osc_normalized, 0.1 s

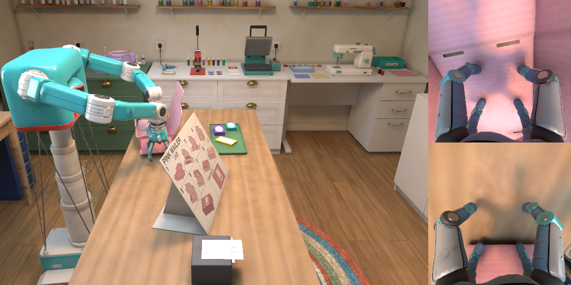R 470 -229 29, 0 -1 -100, -79 62 -1, 95, tips 0 -56 123, 56 0 123, 0 52 123, -53 0 123. L 445 53 15, 0 0 -100, 74 67 0, 79, tips 0 47 123, 48 0 123, 0 -46 123, -47 0 123. Base. Camera 565 -1668 773, 10 90 -43, 99 -10 1

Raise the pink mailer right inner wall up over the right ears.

[-0.002, 0.007, 0.023, 0.000, 0.000, 0.000, -0.72, 0.000, 0.000, 0.000, 0.000, 0.000, 0.000, 0.000, 0.000, 0.000, 0.000, 0.000, 0.000, 0.000, 0.000, 0.000, 0.000, 0.000, 0.000, -0.24, 0.000, 0.000, 0.000, 0.000, 0.000, 0.000, 0.000, 0.000, 0.000, 0.008, 0.000, 0.000, 0.000, 0.000, 0.000]
